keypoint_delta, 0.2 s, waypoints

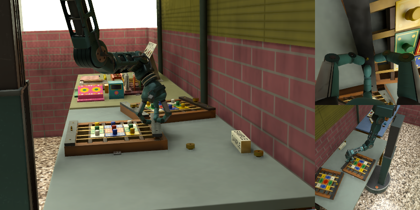R -18 385 1659, 3 100 8, -81 -2 58, 21, tips 0 -16 132, 22 13 136, -13 7 132. Base. Camera 438, -1 19 98, 100 3 0

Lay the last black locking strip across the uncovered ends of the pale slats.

R505502500490500510514501491t500499501i490494495m500500500 B500500500
